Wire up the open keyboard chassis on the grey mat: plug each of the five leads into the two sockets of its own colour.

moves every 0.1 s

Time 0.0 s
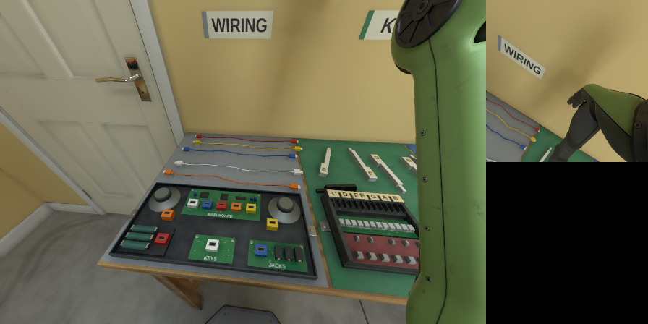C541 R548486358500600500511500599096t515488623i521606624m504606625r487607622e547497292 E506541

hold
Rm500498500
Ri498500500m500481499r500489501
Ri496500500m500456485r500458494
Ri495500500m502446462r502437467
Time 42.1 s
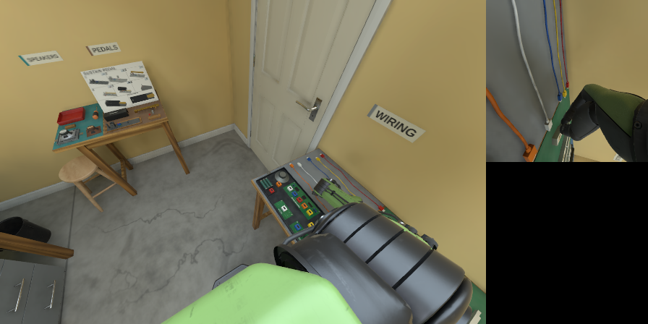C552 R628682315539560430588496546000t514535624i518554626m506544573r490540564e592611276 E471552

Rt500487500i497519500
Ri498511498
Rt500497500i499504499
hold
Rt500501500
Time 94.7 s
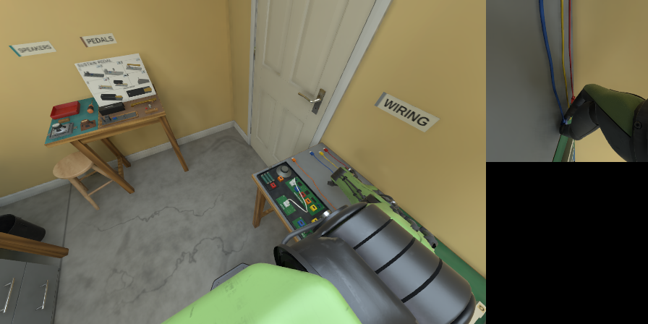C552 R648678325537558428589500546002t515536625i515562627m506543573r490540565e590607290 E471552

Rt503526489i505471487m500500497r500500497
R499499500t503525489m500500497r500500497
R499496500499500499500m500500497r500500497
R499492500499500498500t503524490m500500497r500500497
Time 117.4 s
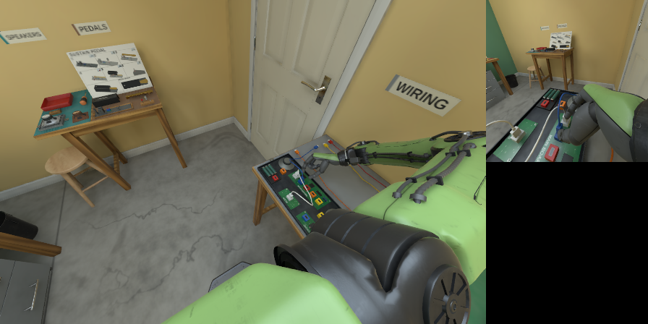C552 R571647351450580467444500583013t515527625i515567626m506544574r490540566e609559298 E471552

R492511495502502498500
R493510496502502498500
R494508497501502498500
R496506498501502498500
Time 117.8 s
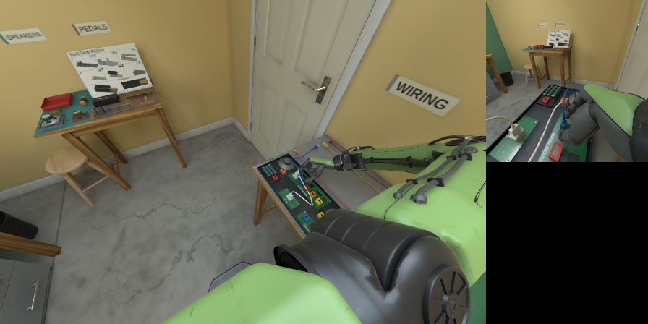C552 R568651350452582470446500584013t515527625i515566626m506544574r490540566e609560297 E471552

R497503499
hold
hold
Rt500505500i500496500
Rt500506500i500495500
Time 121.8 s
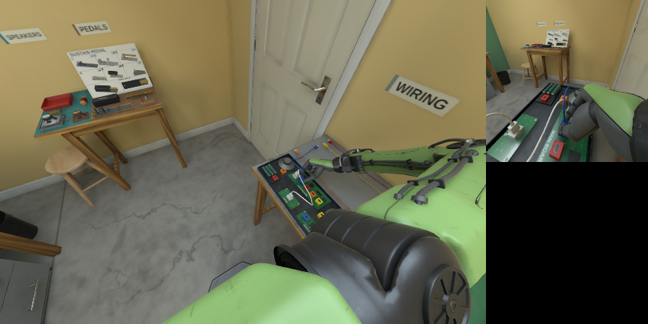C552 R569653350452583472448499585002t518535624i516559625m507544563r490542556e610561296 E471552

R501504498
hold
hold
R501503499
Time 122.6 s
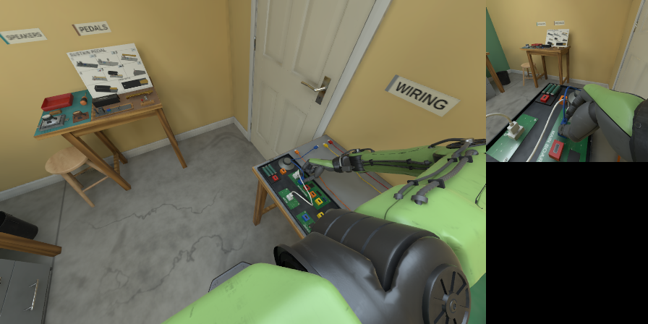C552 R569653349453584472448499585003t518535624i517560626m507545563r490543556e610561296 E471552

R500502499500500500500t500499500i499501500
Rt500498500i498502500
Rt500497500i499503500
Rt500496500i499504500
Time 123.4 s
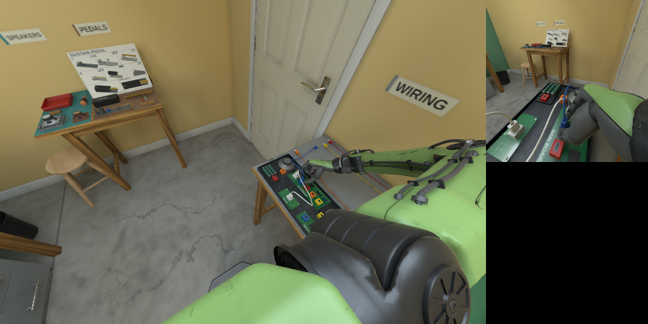C552 R569654349453584472448499585010t516529624i515564625m507543568r490540563e610561296 E471552

R499499501r500500504
R499495501499498502500m500500502
R499491501498497503500i499502501m499500502
R499491501497497502500m499500502
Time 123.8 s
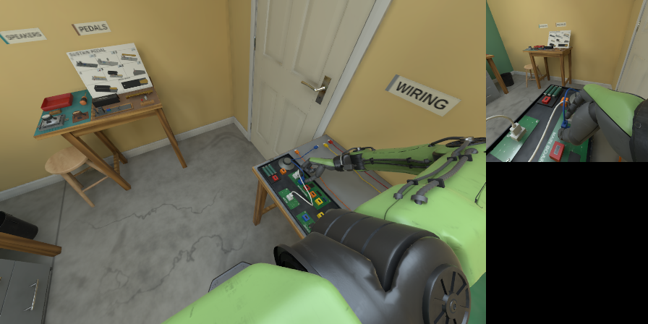C552 R569651349451582469445499584011t516529624i515567626m506543572r490540566e610560296 E471552

R499492500498498502500i500499500m500500502
Rm500500502
hold
Rm500501501
hold
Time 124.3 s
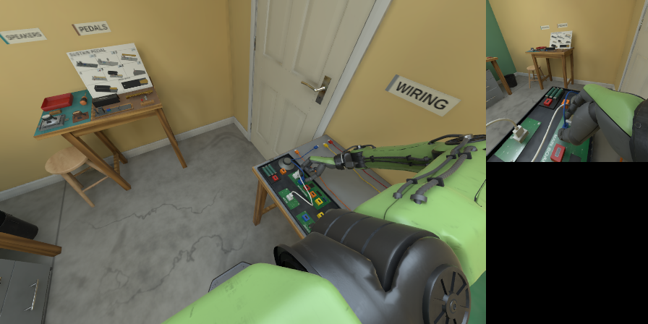C552 R568649349450580467444499583011t516529624i515566625m506543574r490540566e609560297 E471552

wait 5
R500499500
R501498500t499503500i500496500
R501498500500500500500t499504500i500495500
Rt500504500i501495500
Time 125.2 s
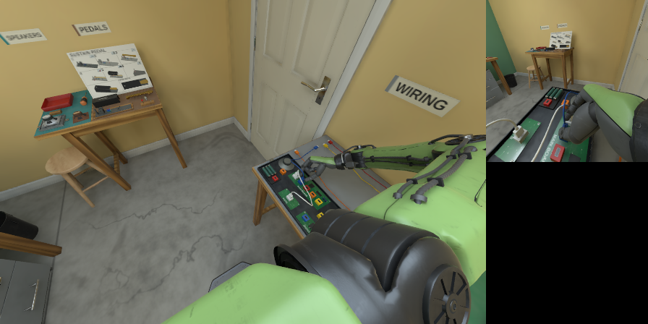C552 R569649349450580468444499583006t515532624i515562626m506544574r490540566e609560297 E471552

Ri500497499
Rt501510497i502490497m500500498r500500498
Rt500502499i500497499m500499500r499500500
Rt501509497i502490497m500500499r500500498
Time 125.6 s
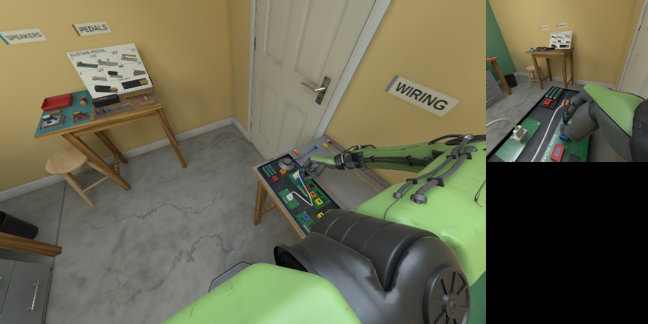C552 R569649349450580468444499583000t516537623i516556624m506543573r490540565e609560297 E471552

Rt502516494i503484493m500500497r500500497
Rt502518493i503482492m500500497
R499501500t501513496i502487495m500500497r500500497
R499502499t499507498i499492497m500500497r500500497
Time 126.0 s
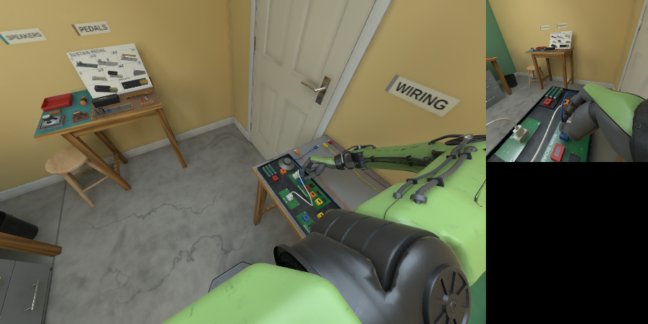C552 R568649349450580467444499583000t517539623i520554624m506544570r490540561e609560297 E471552

Rt498502500i497497499m500500497r500501498
R500503499
R501504499500501499500t500504499i500495499
R501505499t500506498i500494498m500501499r500501499
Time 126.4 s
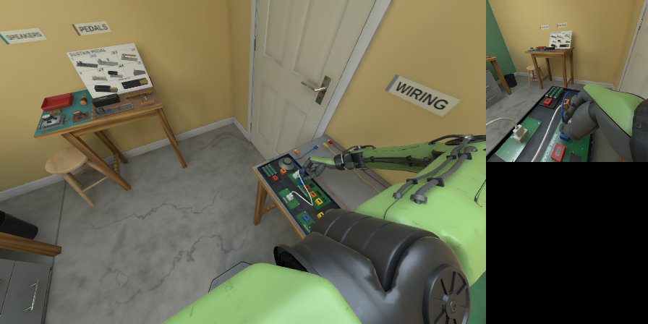C552 R569650349450581468445499583000t517538623i517555625m507544567r490541560e609560297 E471552

Ri500493498m500501498r500501498
R501503499t499504499i500495499m500501498
Rt499502499i500497499
Rt499501500i500498500m500500501r500500501
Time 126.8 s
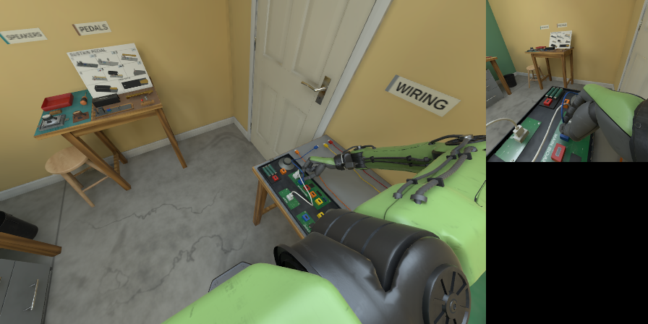C552 R569650349450581468445499583000t517538623i516554625m507545565r490542558e610560297 E471552

Rt499500500i500499500m500499502
R501504499i499500500m500499503r500499503
R501505499501501499500i500501500m500499503r500499503
R502506499t499500500m500500503r500499503
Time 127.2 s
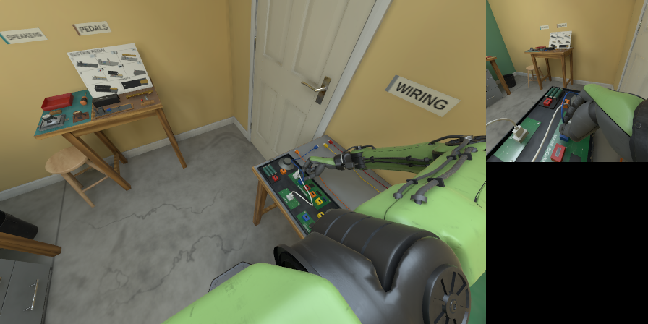C552 R569650350450581469445499584000t517537624i517554624m507543569r490541561e610560297 E471552

R502507499501501498500m500500503
R502507498r500500502
R501507497
R501505498i499501501m500500501
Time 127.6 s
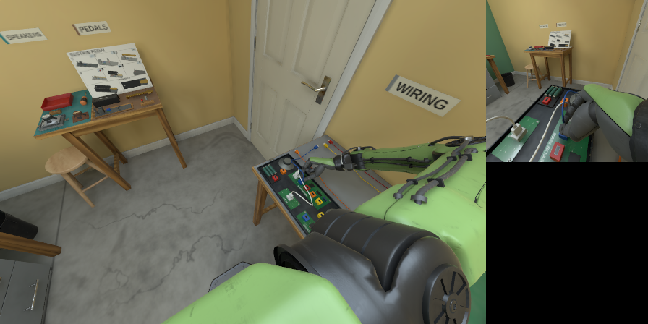C552 R569651349451582469445499584000t517537624i517554624m507544571r490541563e610560297 E471552

R501505498500501499500
hold
hold
Rr500500501
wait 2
R501504498m500500501
R501503499
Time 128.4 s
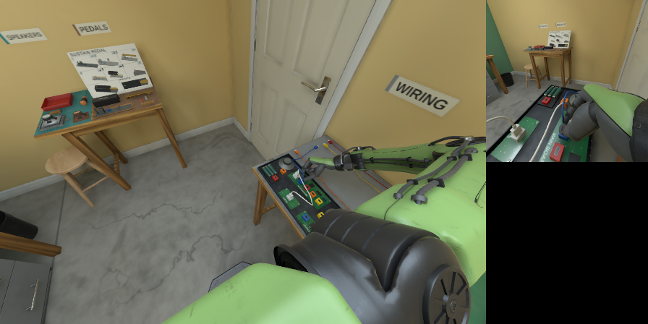C552 R569651350451582470446499584000t516536624i517554625m507544572r490541564e610560297 E471552

R501502500
R500501501
R500501500500500500500t498498500i499505500
Rt498495500i499509500m500500501r500499501
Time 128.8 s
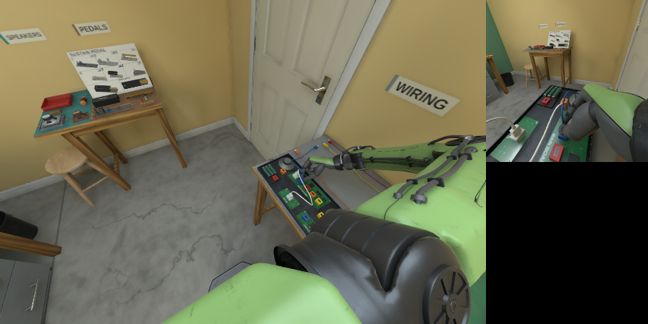C552 R569651350451582469446499584000t517536624i516555625m507544573r490541564e609560297 E471552

R500501500t499492500i499511500m500500502r500499502
Rt498492501i499508501
hold
R500499500
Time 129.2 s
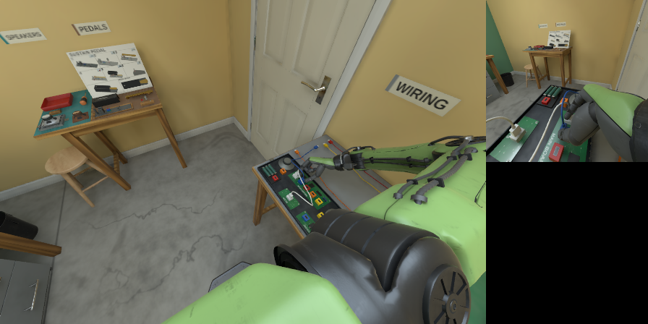C552 R569651350451582470446499584013t515527625i515566626m507544575r490540566e609560297 E471552

R503496502499499501500t500500499
R506492504t501501500
R508489505499499501500
R509488505499498502500
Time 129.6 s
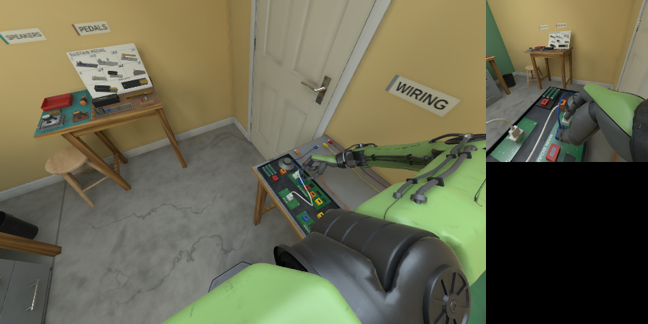C552 R571648351451581468445499583013t515527625i515566626m507544575r490540566e609559298 E471552

R506492503
hold
R500500500499500500500
hold
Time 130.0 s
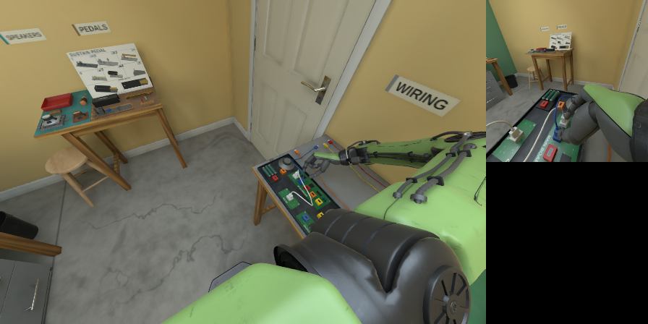C552 R572646352450580467444499583012t515528625i515566626m507544575r490540566e609559298 E471552

hold
R500499500
R500496500e500496500
R499489500e500489500
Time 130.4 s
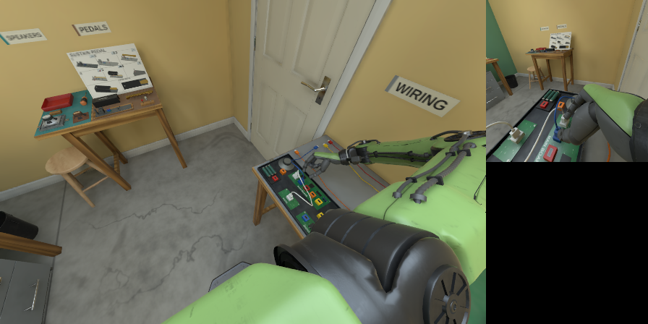C552 R572646352450580466444500583012t515528625i515566626m507544575r490540566e608559299 E471552

R499481500e500482500
R499474499e500478501
R500472499e499476501
R500474499e500477501
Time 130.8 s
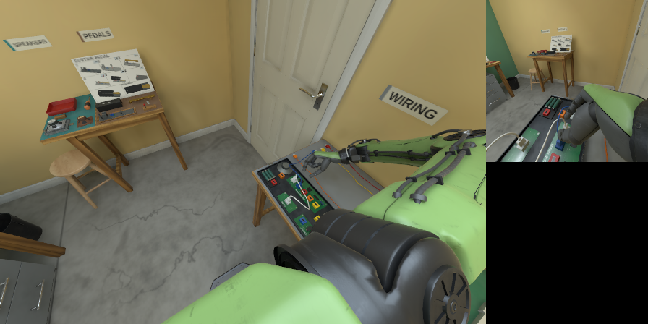C552 R572645352450579466443500582012t515528625i515566626m507544575r490540566e608559299 E471552

R500474499e500477501
R499475498e500477500
R499476498e500478500
R500477498e500478500
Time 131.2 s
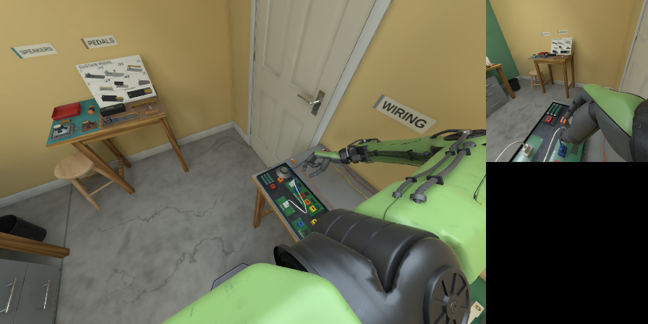C552 R572645352450579466443500582012t515528625i515566626m507544575r490540566e608559299 E471552

R500480499e501479499
R500486499e501483498
hold
hold
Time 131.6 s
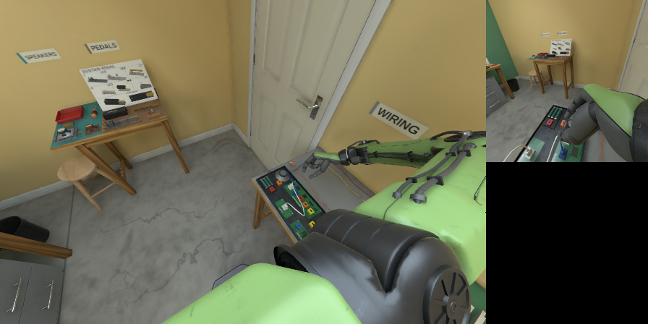C552 R572646352450580467444500583012t515528625i515566626m507544575r490540566e609558299 E471552

hold
hold
hold
R505503506509500499500t500499500i500501500
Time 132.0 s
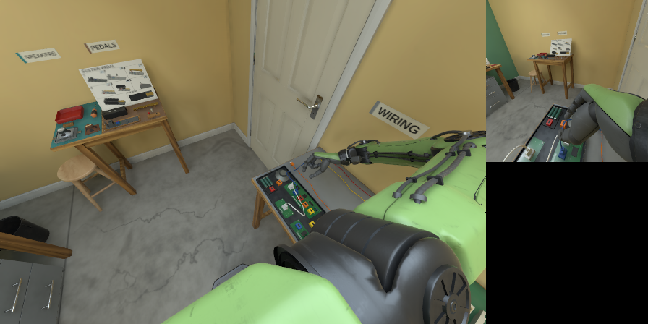C552 R573646352450580467444499583012t515528625i515566626m507544575r490540566e609559299 E471552

R510508514519501498500
R515512520526503496500
R517514523530503494500
R517516525531504492500
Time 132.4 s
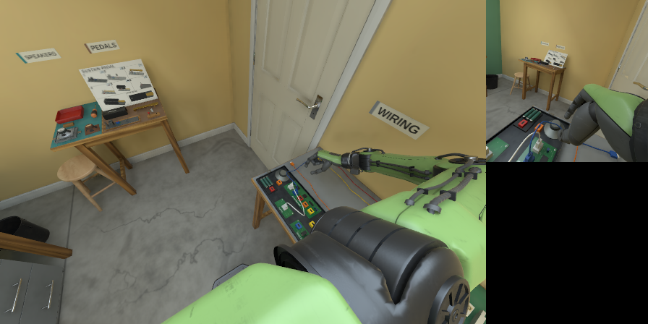C552 R579652362455589503445471578014t515527625i515566626m507544575r490540566e611568291 E471552

R516517526531505491500
R515518527530505489500
R515519528530506487500
R515520529528506485500
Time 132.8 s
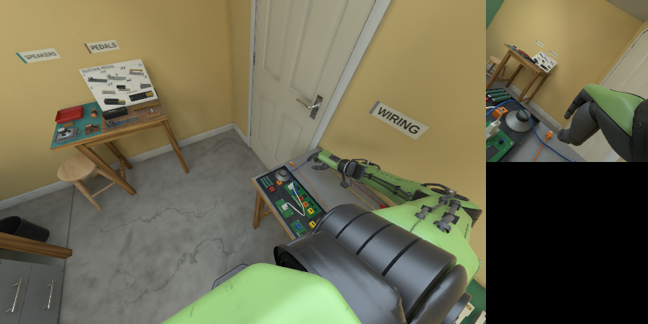C552 R587659376472585544444448564014t515527625i515566626m507544575r490540566e608586284 E471552

R515522530527507483500
R514523531525509481500
R513523532523510480500
R511523531520511478500
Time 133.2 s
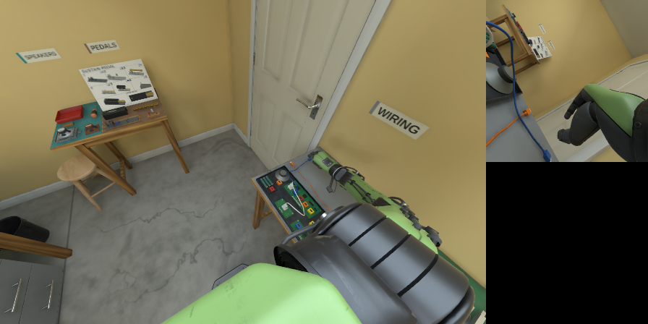C552 R594668390501568574436444553014t515527625i515566626m507544575r490540566e594604286 E471552

R509523529516512477500
R507522525510513479500
R504519521505513481500
R502514516501512485500
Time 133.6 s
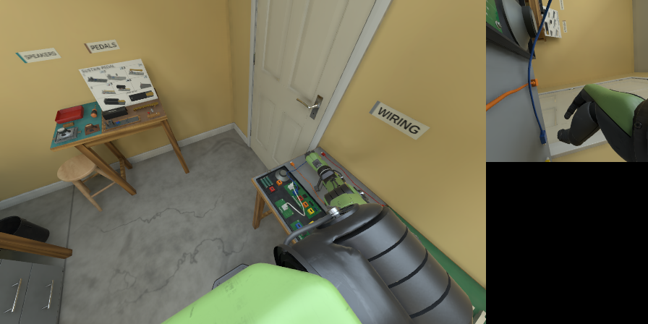C552 R597676400533553578431456558014t515527625i515566626m507544575r490540566e575611301 E471552

R501511511498510489500
R500508506497508492500
R500505504497506495500
R499502502
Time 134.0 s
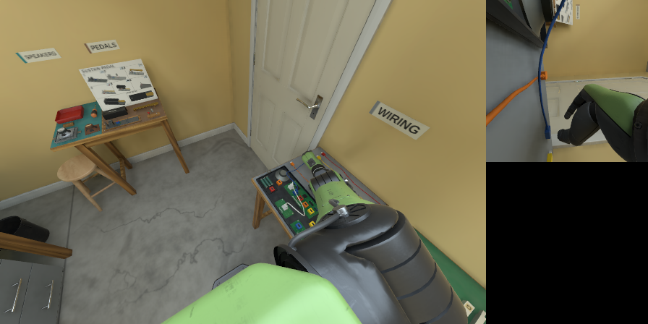C552 R598679402546552573434465566014t515527625i515566626m507544575r490540566e566608311 E471552

hold
hold
hold
hold
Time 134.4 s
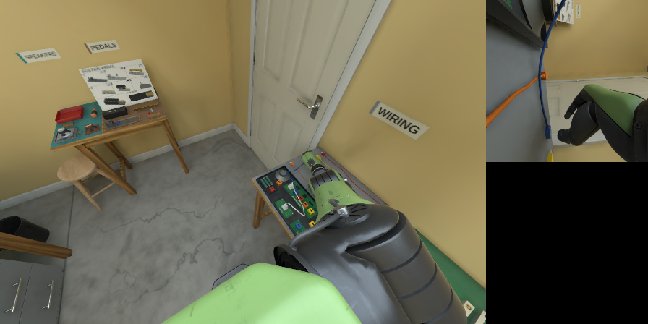C552 R597679402546552572434465567014t515527625i515566626m507544575r490540566e565608312 E471552

R502493500502497501500
R504485501505493502500
R506476501506490503500
R505470500505488505500
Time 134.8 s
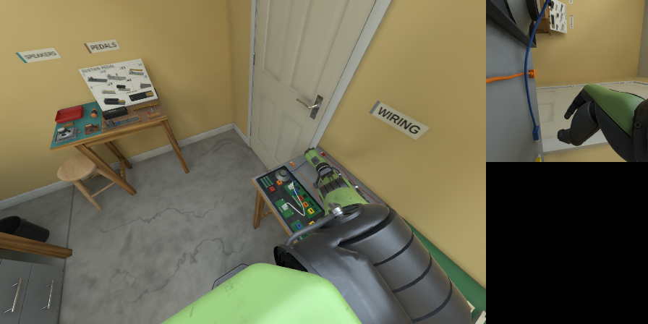C552 R599672403536548580429459557014t515527625i515566626m507544575r490540566e572610306 E471552

R505463500502488505500
R504459500499489504500
R503454500496489502500
R502450500494490501500
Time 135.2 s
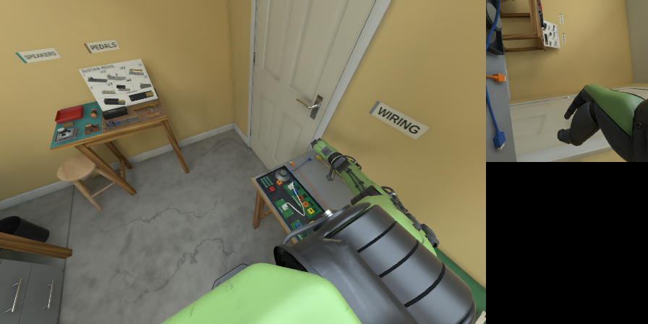C552 R600654403520553583422457546014t515527625i515566626m507544575r490540566e590604295 E471552

R502448501491491501500
R501447501489492499500
R500446502487492497500
R500447503486493496500
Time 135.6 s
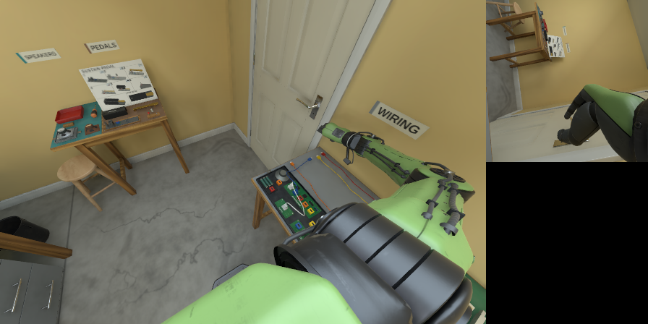C552 R601632404512566574416467543014t515527625i515566626m507544575r490540566e606581293 E471552

R500451504485493495500
R499455506484494494500
R499462507485496494500
R499470507486497494500
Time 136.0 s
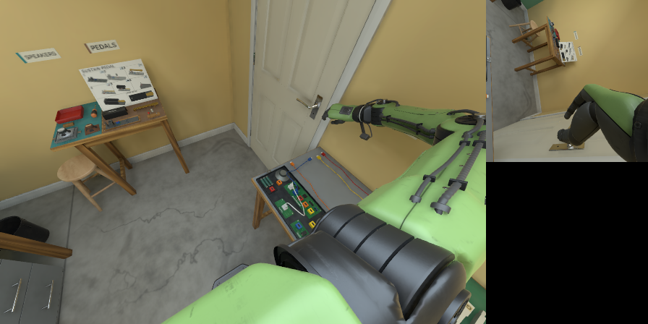C552 R601615405513580559411483542014t515527625i515566626m507544575r490540566e606553303 E471552

R499477505489498496500
R499483504492499497500
R500491502496500498500
hold
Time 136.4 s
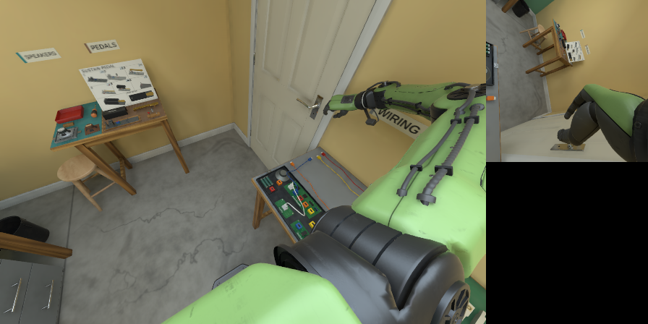C552 R601610407516585551410491542014t515527625i515566626m507544575r490540566e601543310 E471552

hold
hold
R500502500
R499506500e500506500
R499511500e500511500
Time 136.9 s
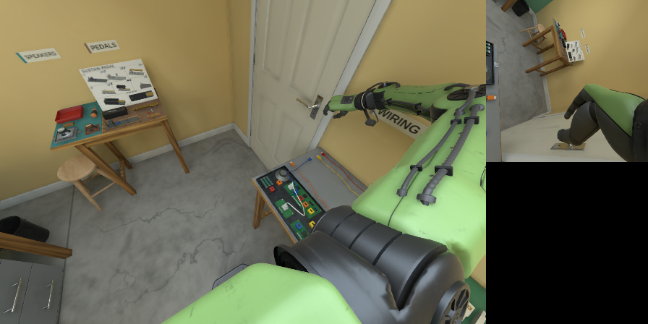C552 R601610407516584551410491542014t515527625i515566626m507544575r490540566e601543310 E471552

R500516500e500516500
R500519500e500519500
R500523500e500521500
R500527500e501524499
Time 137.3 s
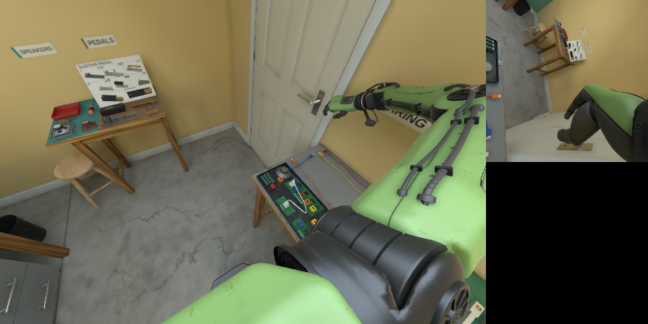C552 R600611407516584551410491542014t515527625i515566626m507544575r490540566e601543309 E471552

R500526500e501524500
R500524501e500522500
R500523501e500522500
R500523501e500522500
